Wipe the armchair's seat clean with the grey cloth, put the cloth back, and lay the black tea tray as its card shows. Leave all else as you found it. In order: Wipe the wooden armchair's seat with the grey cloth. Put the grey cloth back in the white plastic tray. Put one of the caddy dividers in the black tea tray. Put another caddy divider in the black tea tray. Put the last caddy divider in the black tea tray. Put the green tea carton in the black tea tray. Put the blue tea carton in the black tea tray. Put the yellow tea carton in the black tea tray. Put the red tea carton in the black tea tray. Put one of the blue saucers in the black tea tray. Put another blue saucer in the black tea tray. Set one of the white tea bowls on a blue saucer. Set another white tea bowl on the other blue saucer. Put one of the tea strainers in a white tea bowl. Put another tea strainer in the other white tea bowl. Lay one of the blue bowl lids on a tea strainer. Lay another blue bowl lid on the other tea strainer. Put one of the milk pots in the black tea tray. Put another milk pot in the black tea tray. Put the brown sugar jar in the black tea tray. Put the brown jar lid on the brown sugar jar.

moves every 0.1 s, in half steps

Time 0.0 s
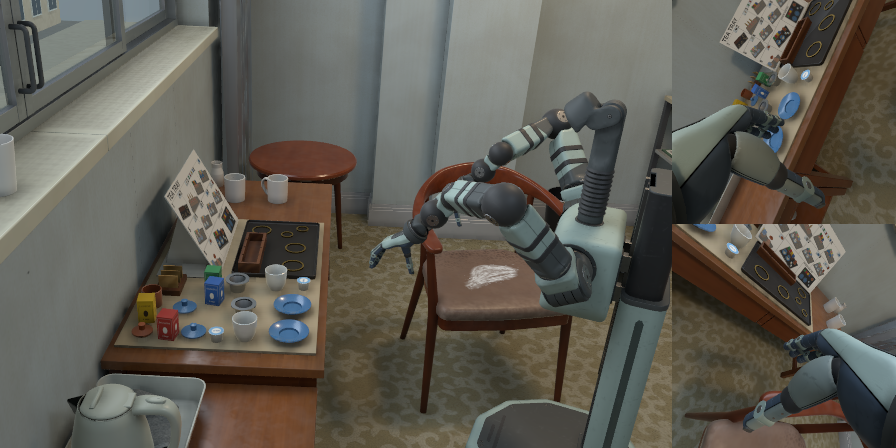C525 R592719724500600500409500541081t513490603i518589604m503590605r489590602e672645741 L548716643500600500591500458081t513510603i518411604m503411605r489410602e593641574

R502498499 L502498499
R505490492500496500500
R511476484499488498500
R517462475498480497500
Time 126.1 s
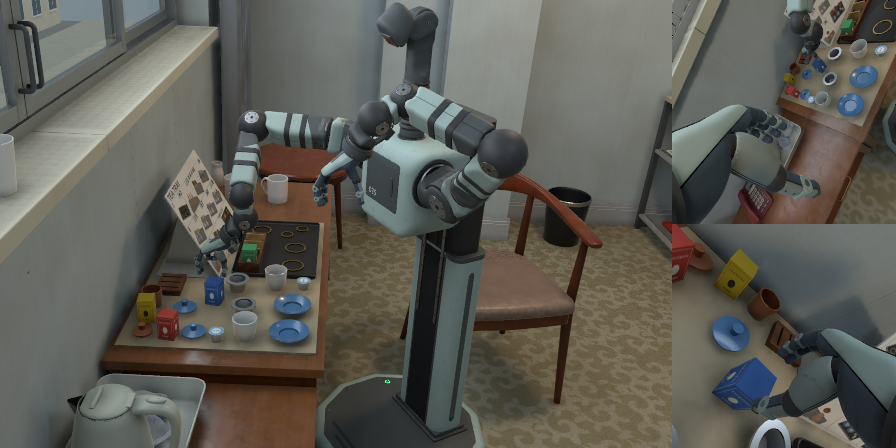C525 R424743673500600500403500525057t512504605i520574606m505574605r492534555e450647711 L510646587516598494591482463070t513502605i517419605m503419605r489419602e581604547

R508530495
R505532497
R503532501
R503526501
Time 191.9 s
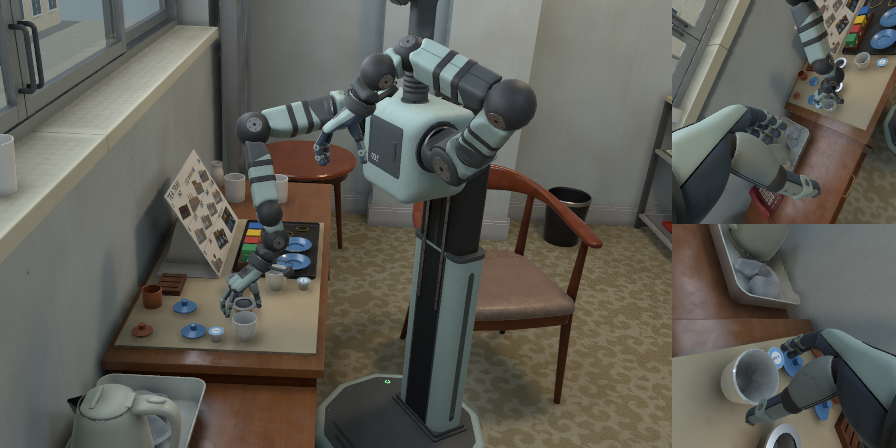C525 R451745630500600500412500452077t512495605i520584606m505584605r492534555e454638677 L510623587516598494591482463070t513502605i517419605m503419605r489419602e581581547

hold
R504508495497500499500
R509518487
R508528490
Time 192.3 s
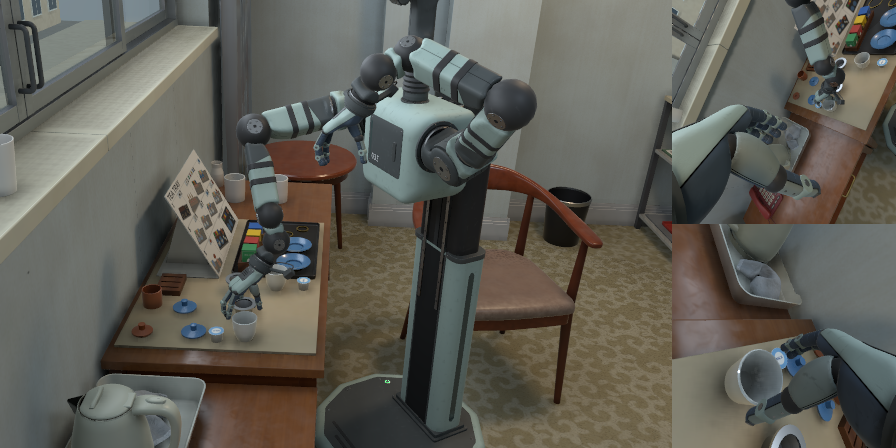C525 R451746629500600499412500452077t512495605i520584606m505584605r492534555e454640676 L510623587516598494591482463070t513502605i517419605m503419605r489419602e581581547

R504532495
R503530501
R502526503
R499514503
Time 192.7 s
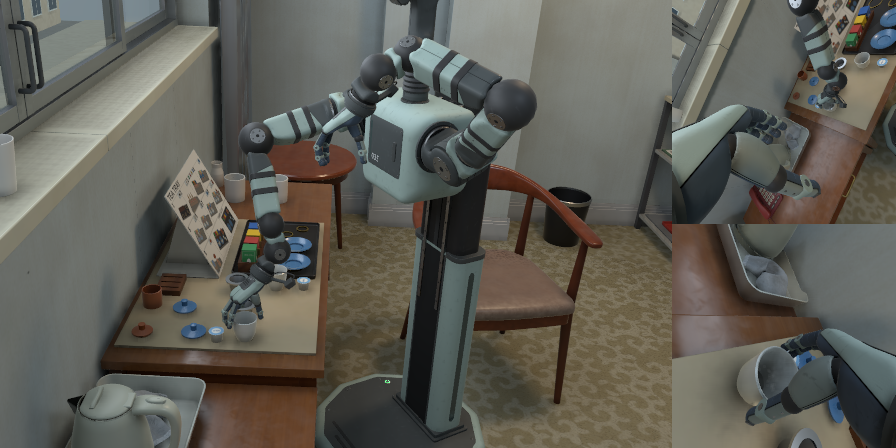C525 R452752628500600499412500452077t512495605i520584606m505584605r492534555e456644674 L510623587516598494591482463070t513502605i517419605m503419605r489419602e581581547

R501506502
hold
hold
Rt500501500i500499500m500498500
Rt500505500i500496500m500495500
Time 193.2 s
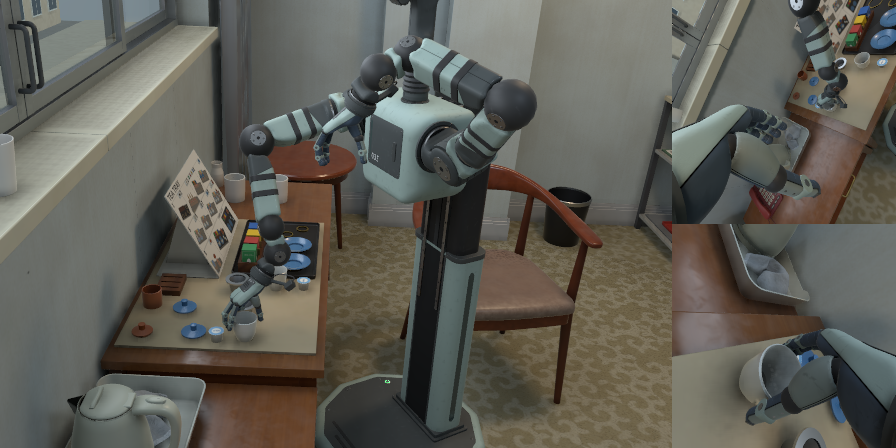C525 R452754628500600499412500452076t512495605i520583606m505583605r492534555e456645674 L510623587516598494591482463070t513502605i517419605m503419605r489419602e581581547

Rt500508500i500493500m500491500
Rt500510500i500490500m500489500
Rt500509500i500491500m500495500
Rt500503500i500497500m500495500
Rt500501500i500502500m500499500
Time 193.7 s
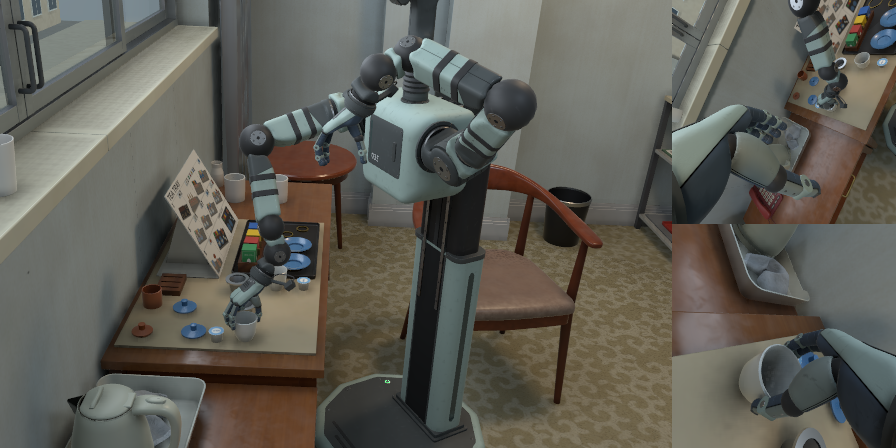C525 R452754628500600499412500452059t513503605i520574606m505574605r492534555e456645674 L510623587516598494591482463070t513502605i517419605m503419605r489419602e581581547

Rt500505500i499500500m500497500r500500499
Rt500511500i500497500m500495499r500500497
Rt500512500i500495500m500494499
R501494502t500512500i500495500m500493499
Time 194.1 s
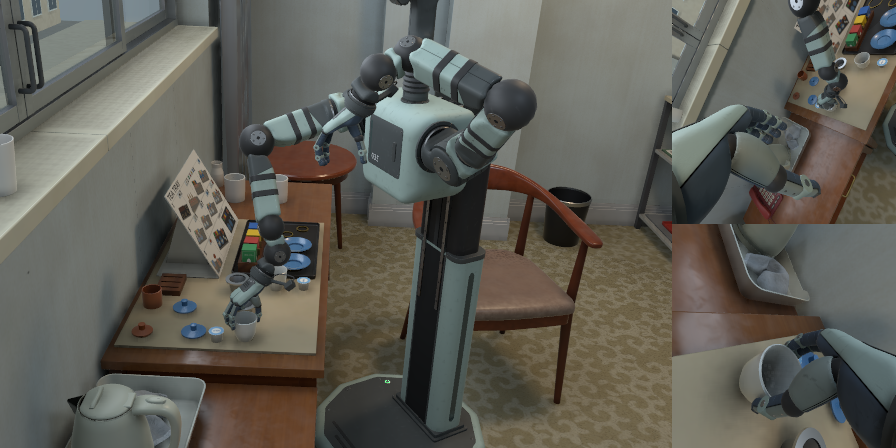C525 R452754628500600499412500452057t513505605i520575606m505574605r492534553e456645674 L510623587516598494591482463070t513502605i517419605m503419605r489419602e581581547

R501476502r500500498
R504456510m500493499r500500498
R511444536500498500500r500500498
R518442566500494500500
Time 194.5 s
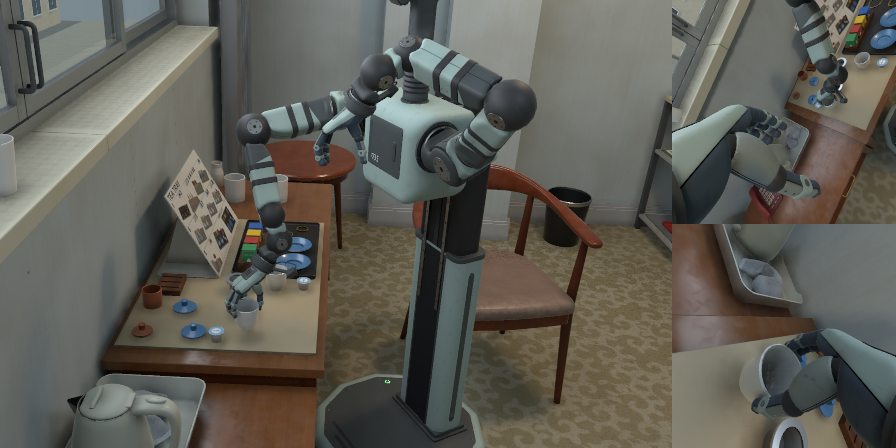C525 R453745633500600499413500451057t513505605i520574606m505574605r492534551e454639677 L510624587516598494591482463070t513502605i517419605m503419605r489419602e581581547

R522446588500490500500r500500498
R527454599500486500500e482438558
R529462602499482498500e490444549
R527468603501480497500r500501498e493460561
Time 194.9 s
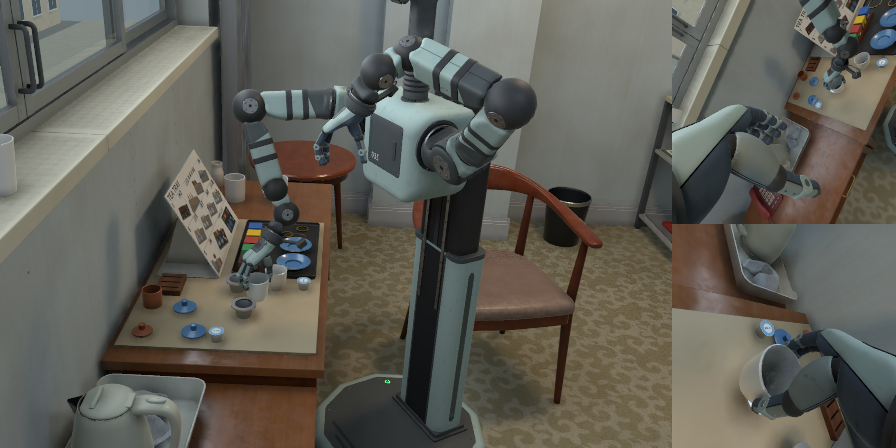C525 R458736653500600499419500441057t513505605i520574606m505574605r492534549e450626688 L510624587516598494591482463070t513502605i517419605m503419605r489419602e581581547

R525474603502480499500e494484580
R527476606500478500500e500506597
R528482608498478501500
R528484608498478501500t501511500i499495500r500501499
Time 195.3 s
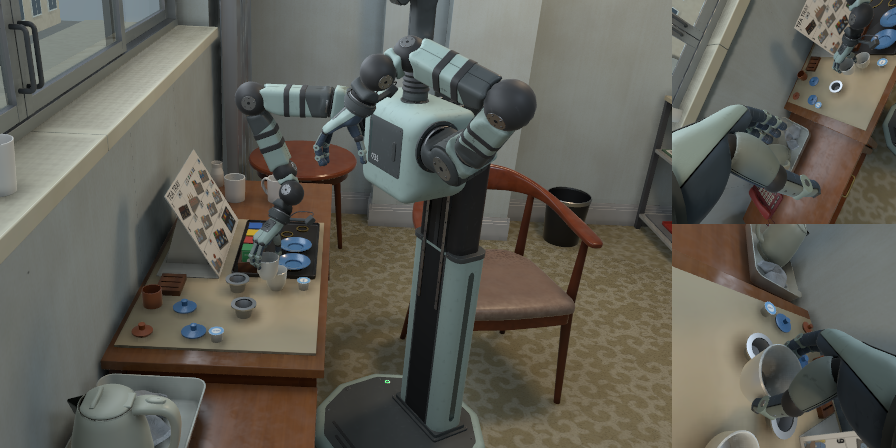C525 R463732675501600500429500430057t513505605i520574606m505574605r492535547e450626707 L510623587516598494591482463070t513502605i517419605m503419605r489419602e581582547

R530490607498476501500
R530496607500476500500
R531504606500478500500
R533508605501480502500
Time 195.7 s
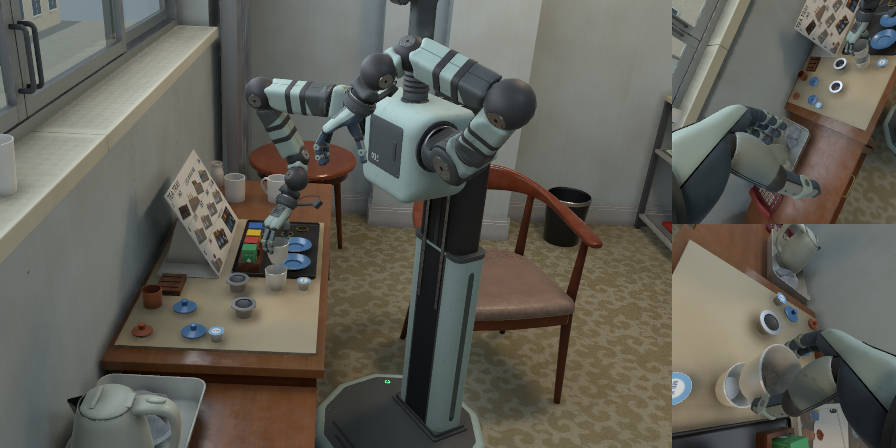C525 R469731698500600500441500419057t513504605i520574606m505574605r492536547e454627725 L510623587516598494591482463070t513502605i517419605m503419605r489419602e581581547

R537516607501482502500
R537522604500486500500
R538534597500492500500
R537540588
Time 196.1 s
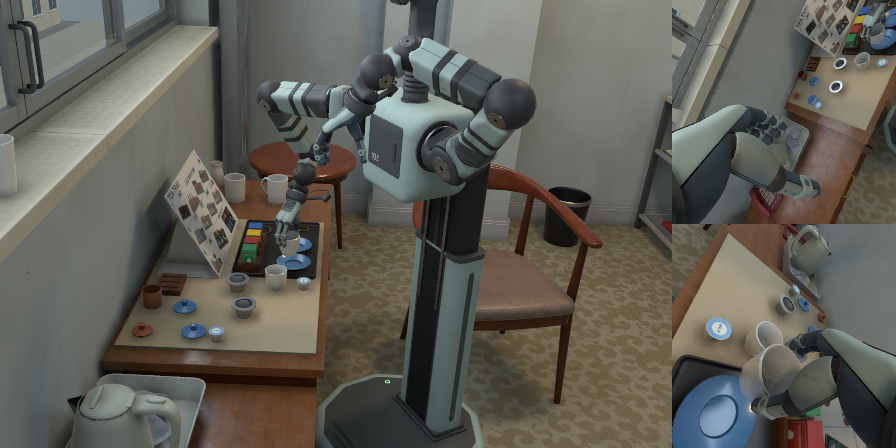C525 R475736717500600500448500415057t513504605i520574606m505574605r492536547e461632738 L510623587516598494591482463070t513502605i517419605m503419605r489419602e581581547

R529542565
R520538539
R510524515
hold
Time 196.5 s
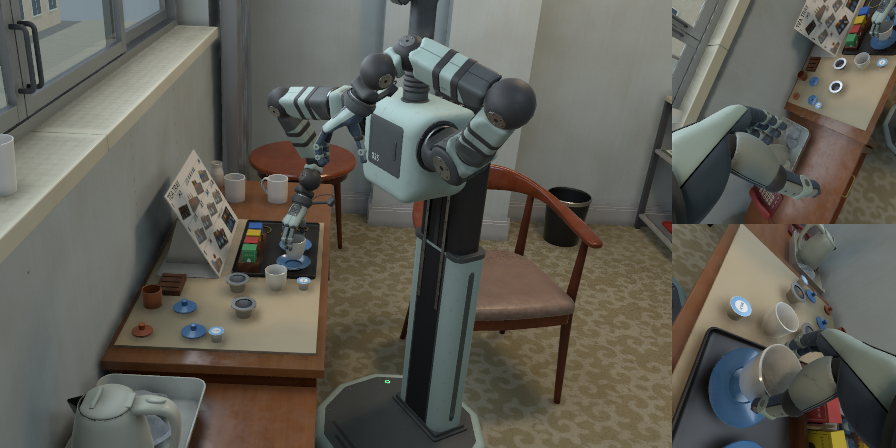C525 R479744727500600500448500415057t513504605i520574606m505574605r492536547e468638746 L510623587516598494591482463070t513502605i517419605m503419605r489419602e581581547

R502500499
Rt499512500r500501500
hold
R500504500499500498500
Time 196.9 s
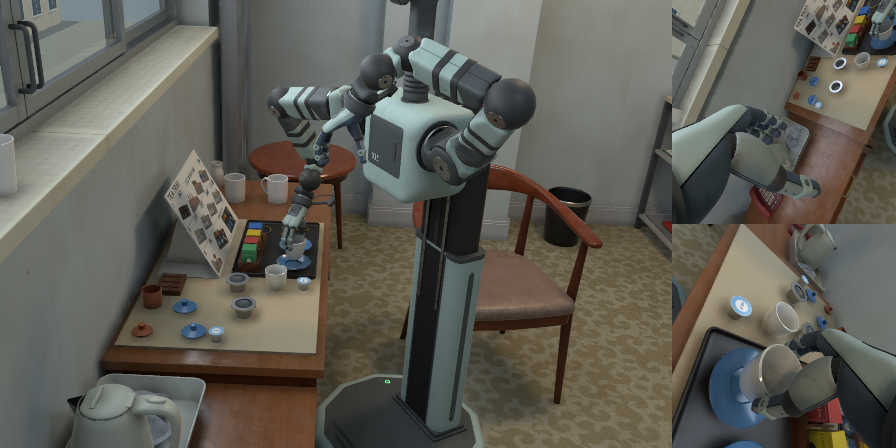C525 R479744727500600500448500415057t512505605i520574606m505574605r492536547e468638747 L510623587516598494591482463070t513502605i517419605m503419605r489419602e581581547

R497510499
R499526498497498499500
R500538500
R503530501500500500500
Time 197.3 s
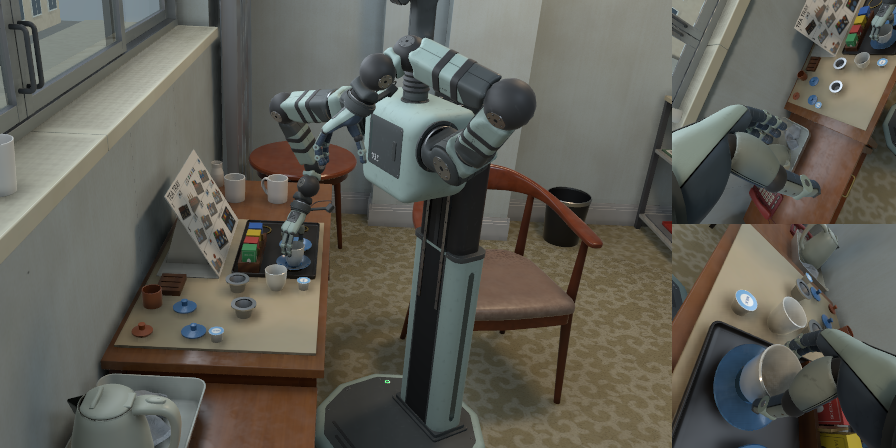C525 R478750727501600499449499414057t512504605i520574606m505574605r492537547e469642747 L509623587516598494591482463070t513502605i517419605m503419605r489419602e581581547

hold
hold
hold
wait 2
R502498499
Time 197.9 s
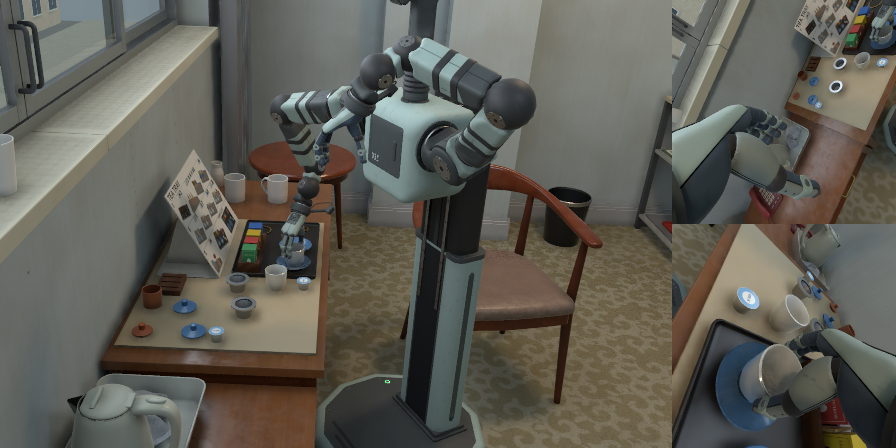C525 R478751726501600499448499414057t512504605i520574606m505574605r492537547e470644747 L510623587516598494591482463070t513502605i517419605m503419605r489419602e581581547

R502498496
hold
hold
hold
Rt501506500i500498500m500496500
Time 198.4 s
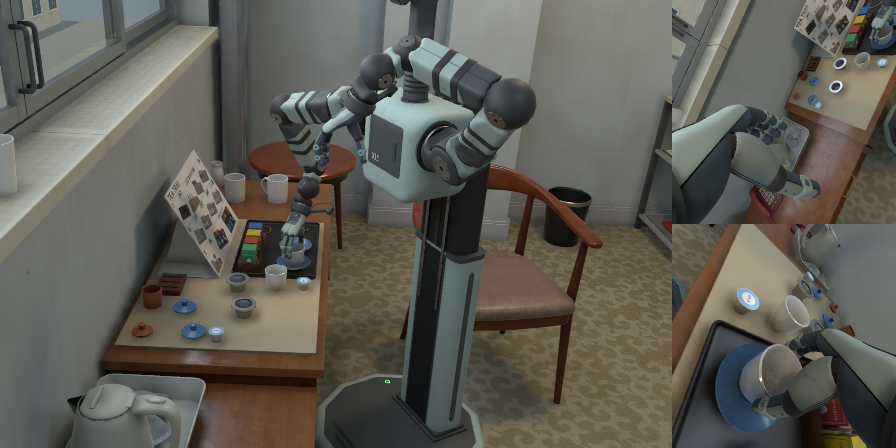C525 R479751726501600499448499414057t512504605i520574606m505574605r492537547e470644747 L510623587516598494591482463070t513502605i517419605m503419605r489419602e581581547

Rt500501500i500499500m500499500
Rt500499500i500501500m500501500
hold
Rt500499500i500501500m500501500
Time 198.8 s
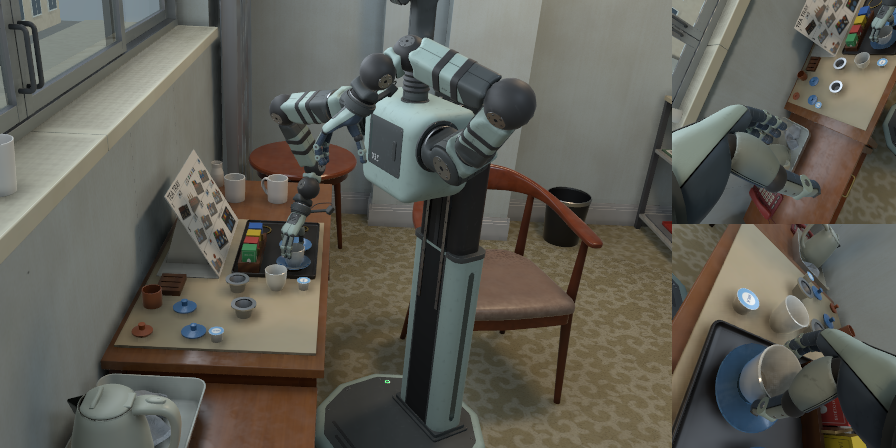C525 R479751726501600499448499414060t512503605i520575606m505575605r492537547e470644747 L510623587516598494591482463070t513502605i517419605m503419605r489419602e581581547

Ri500502500m500501500
Rt500496500i500505500m500505500
Rt500492500i500507500m500508500r500499504
Rt500493500i500506500r500497505
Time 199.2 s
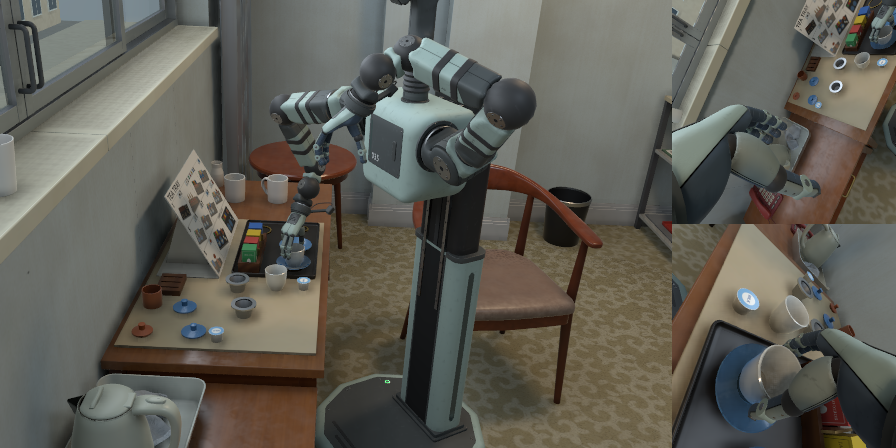C525 R479751726501600499448499414072t512497605i520581606m505581605r492536548e470644747 L510623587516598494591482463070t513502605i517419605m503419605r489419602e581581547

Rt500496500r500498506
Rr500499505
Rr500500504
R503490501
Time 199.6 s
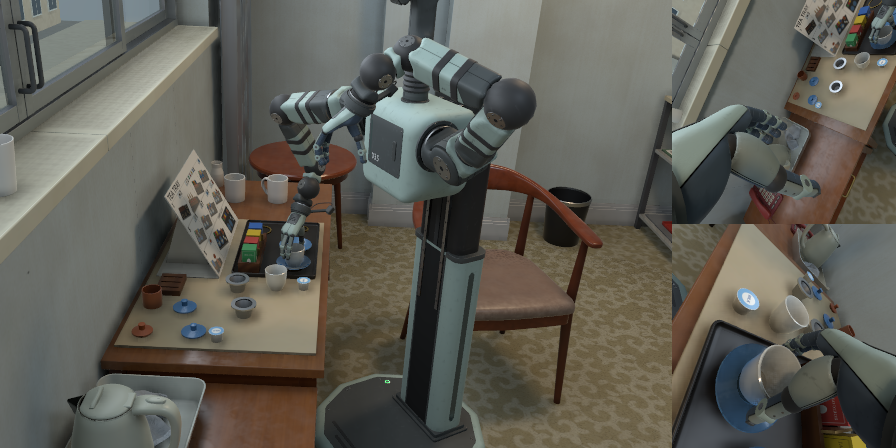C525 R479751726501600499448499414076t512495605i520583606m505583605r492534555e470644747 L510623587516598494591482463070t513502605i517419605m503419605r489419602e581581547

R503474501
R502462499
R502458499
R502468499
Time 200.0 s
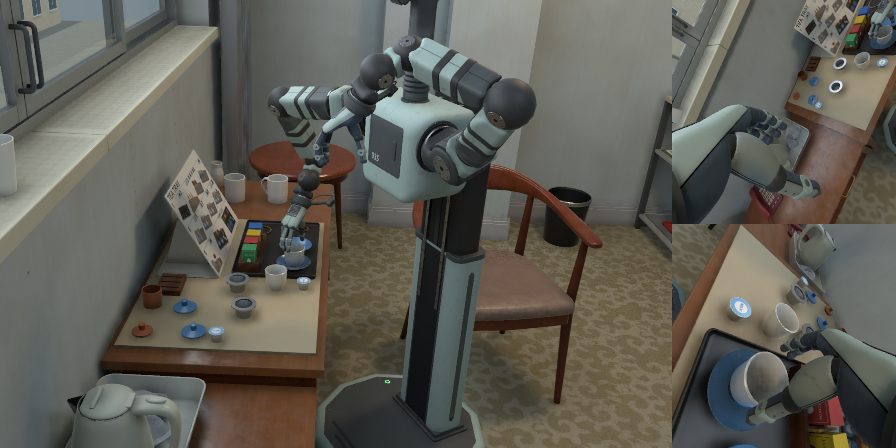C525 R479744726500600499448499414076t512495605i520583606m505583605r492534555e468638747 L510623587516598494591482463070t513502605i517419605m503419605r489419602e581581547

R501482502
R501494502
hold
hold
R493500478500492500500i500501500m500501500
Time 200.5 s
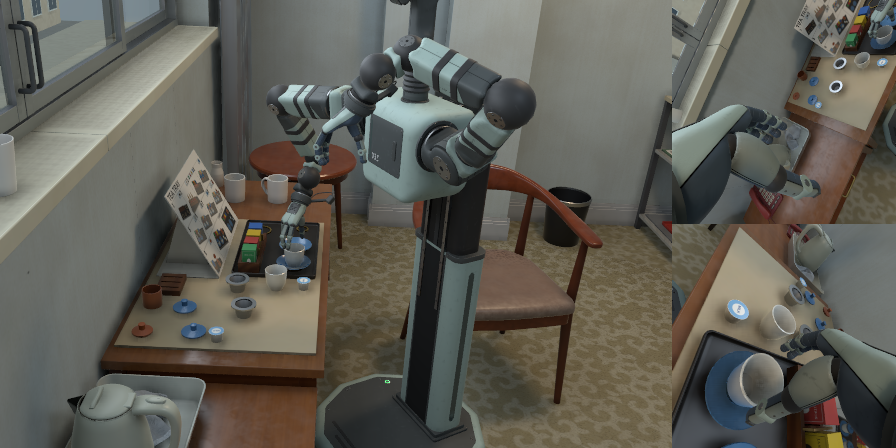C525 R479742726501600499448499414076t512495605i520583606m505583605r492534555e467637746 L510623587516598494591482463070t513502605i517419605m503419605r489419602e581581547

R485498457500484500500
R478498438500474500500
R476498432500468500500
R475500431501464502500
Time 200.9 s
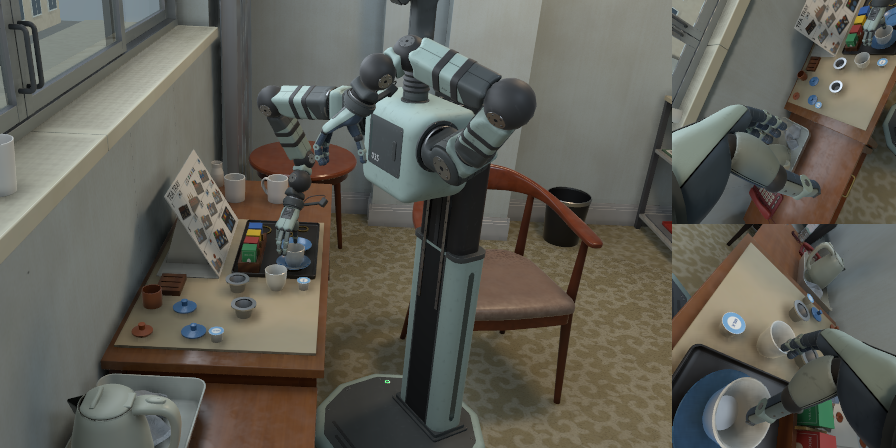C525 R474742715501600499464499407077t512495605i520584606m505584605r492534555e460635737 L509623587516598494591482463070t513502605i517419605m503419605r489419602e581581547

R476502432501462502500
R476506432501462502500
R476508432500466500500
R477508441500474500500
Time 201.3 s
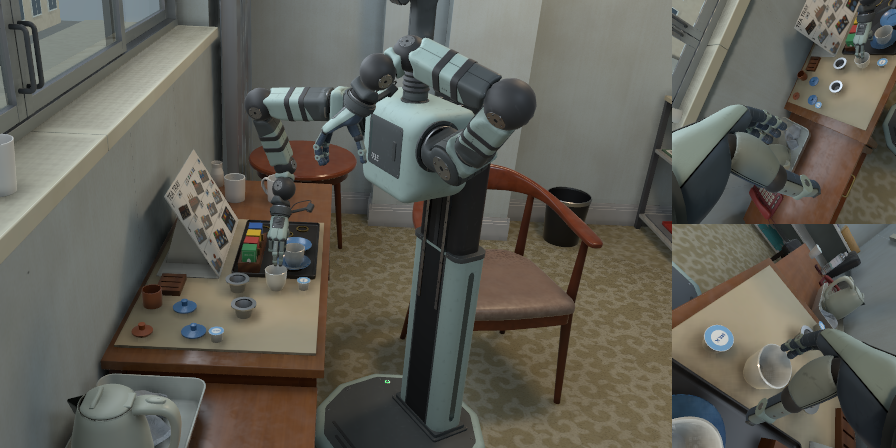C525 R469744701500600500489500401077t512495605i520584606m505584605r492534555e453634722 L510623587516598494591482463070t513502605i517419605m503419605r489419602e581581547

R483508454500482500500
R491504475501490502500
hold
hold
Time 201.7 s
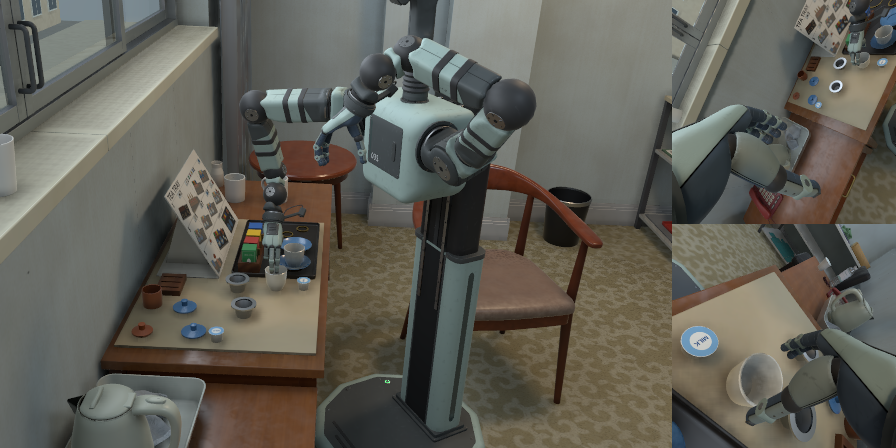C525 R467745694500600500498500400077t512495605i520584606m505584605r492534555e452634716 L510623587516598494591482463070t513502605i517419605m503419605r489419602e581581547

R503500501
R503502501
R502518499
R503534498
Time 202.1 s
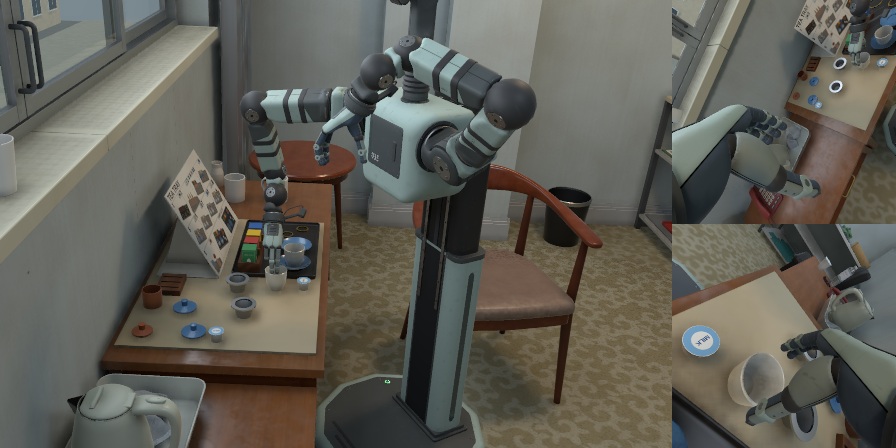C525 R467746694500600500498500400077t512495605i520584606m505584605r492534555e452635716 L510623587516598494591482463070t513502605i517419605m503419605r489419602e581581547

R503542498497500499500
R502538499
R500524500
hold
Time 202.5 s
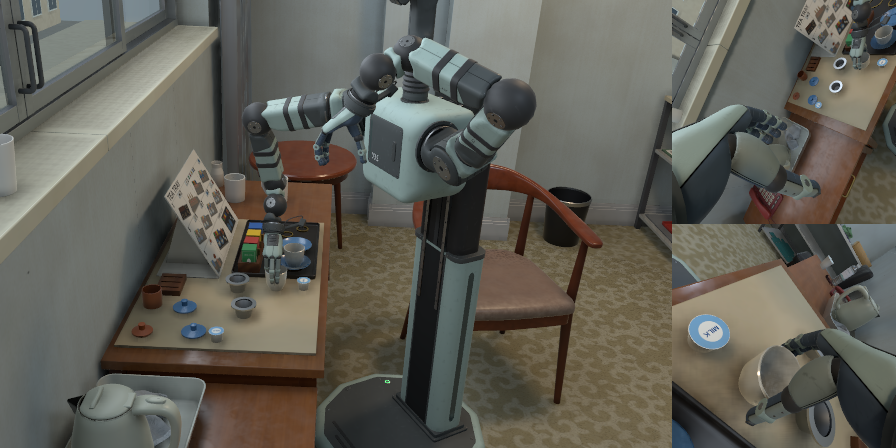C525 R467754694500600499498499400077t512495605i520584606m505584605r492534555e453643716 L510623587516598494591482463070t513502605i517419605m503419605r489419602e581581547

hold
R503498501
hold
hold
R501498502
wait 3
Rt500503500i500497500m500496500
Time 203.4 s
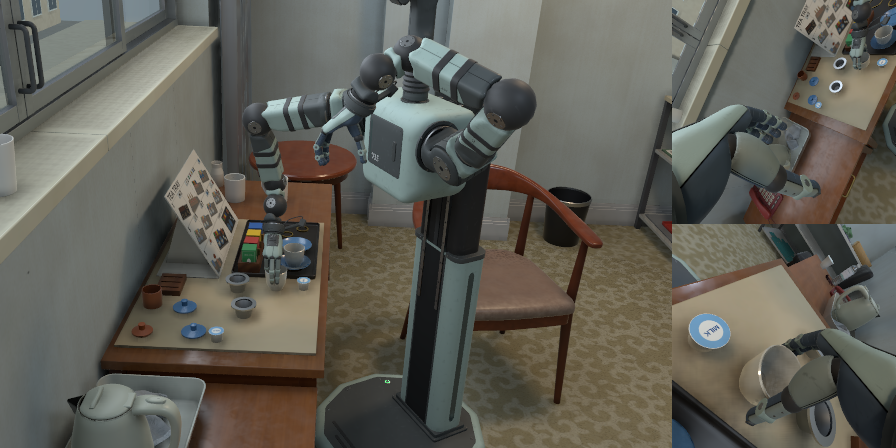C525 R467754694500600499498499400077t512495605i520584606m505584605r492534555e453643716 L510623587516598494591482463070t513502605i517419605m503419605r489419602e581581547

Rt500506500i500494500m500493500
Rt500509500i500491500m500490500
Rt500510500i500490500m500495500
Rt500503500i500496500m500495500
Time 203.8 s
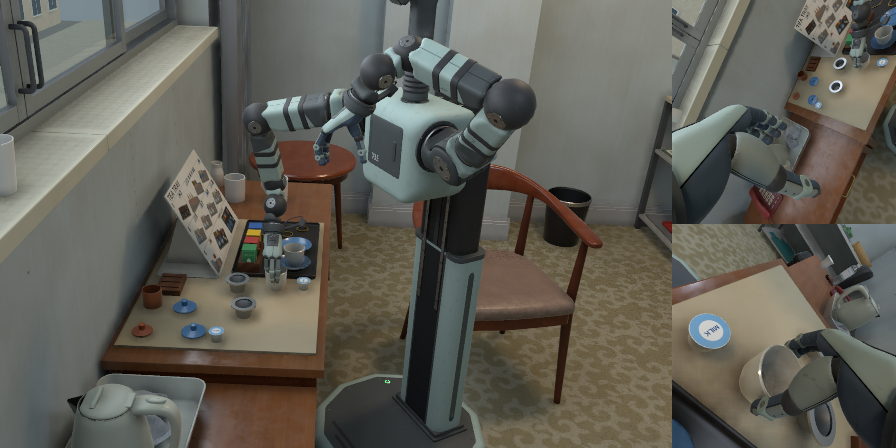C525 R467754694500600499498499400059t512503605i520575606m505576605r492534555e453643716 L510623587516598494591482463070t513502605i517419605m503419605r489419602e581581547

Rt500497500i500496500m500496500
Rt500502500i500499500m500498500
Rt501508500i500498500m500497500r500500498
Rt501514500i500497500m500496500
Rr500500498
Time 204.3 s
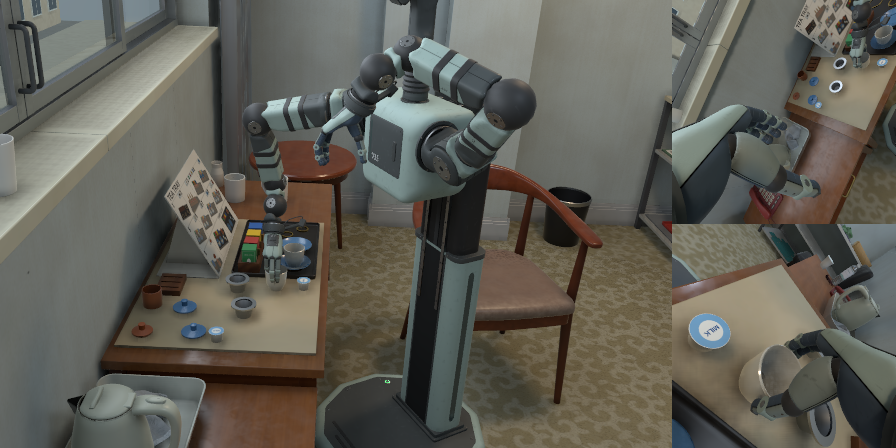C525 R467754694500600499498499400058t513504605i520574606m505574605r492534554e453643716 L510623587516598494591482463070t513502605i517419605m503419605r489419602e581581547

R502488503i499494500m500494499r500500498
R500468504500502500500m500493499r500500498
R498448520500508500500r500500498
R494432546500516500500t500511500r500500498
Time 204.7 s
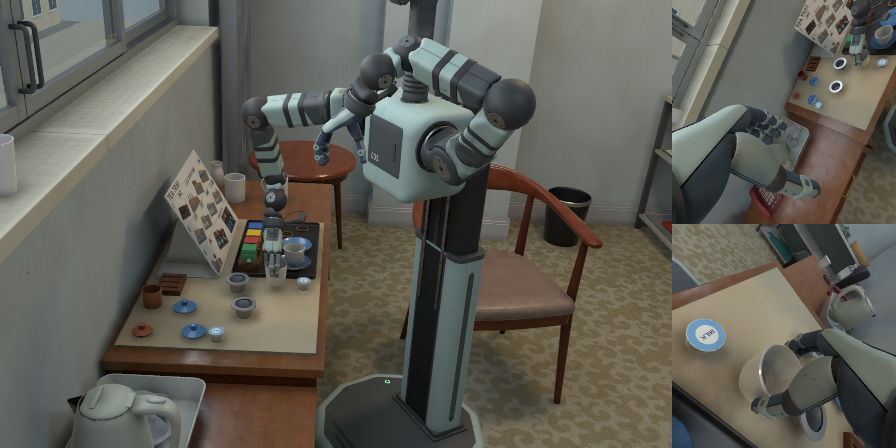C525 R467748696500600499496499400057t513505605i520574605m505574605r492534552e453637718 L509623587516598494591482463070t513502605i517419605m503419605r489419602e581581547

R493428571500524500500
R492430585500532500500i500494500r500500498
R499440593500536500500
R506450600500538500500
